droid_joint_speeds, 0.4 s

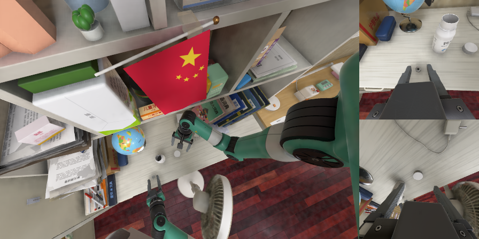R joints 8 -2 112 -158 111 -89, 255 -150 119, 1 36 -93, -100 2 0, 80. L joints -3 -8 87 37 -49 -58, 335 72 44, 50 -48 -72, -69 -73 1, 42. Torso joints 402. Base. Camera 220 -52 818, 13 -34 -93, -93 -36 0

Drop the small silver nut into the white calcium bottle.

[0.00, 0.00, 0.00, 0.00, 0.00, 0.00, 0.00, -0.02, 0.02, -0.05, -0.02, 0.02, 0.01, 0.48, 0.000, 0.000, 0.000, 0.000]
